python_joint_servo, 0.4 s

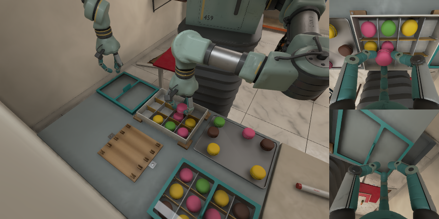R joints 107 83 -115 133 -125 99 -57, 318 -386 119, 0 0 -100, -23 -97 0, 21, tips 0 -19 147, 16 9 146, -16 9 147. L joints 80 9 -90 107 -137 112 -10, 393 -39 90, -1 0 -100, 31 -95 0, 38, tips 0 26 146, 23 -14 146, -24 -14 146. Torso joints 463. Base. Camera 801 77 553, -60 -28 -75, -40 92 -2
right.servo_j([1.867, 1.445, -2.016, 2.321, -2.180, 1.721, -0.988])
right.gripper.move(0.021)
right.move_thumb(0.000, -0.019, 0.147)
right.move_index(0.016, 0.009, 0.146)
right.move_middle(-0.016, 0.009, 0.147)
left.servo_j([1.394, 0.151, -1.564, 1.869, -2.383, 1.959, -0.181])
left.gripper.move(0.038)
left.move_thumb(0.000, 0.026, 0.146)
left.move_index(0.023, -0.014, 0.146)
left.move_middle(-0.024, -0.014, 0.146)
torso.move(0.463)
base.move(0.000, 0.000, 0.000)

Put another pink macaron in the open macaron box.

right.servo_j([1.866, 1.441, -2.016, 2.322, -2.180, 1.721, -0.982])
right.gripper.move(0.022)
right.move_index(0.017, 0.009, 0.147)
right.move_middle(-0.017, 0.009, 0.147)
left.servo_j([1.338, -0.032, -1.606, 1.698, -2.420, 1.909, -0.137])
left.gripper.move(0.023)
left.move_thumb(0.000, 0.024, 0.145)
left.move_index(0.019, -0.011, 0.145)
left.move_middle(-0.020, -0.012, 0.145)
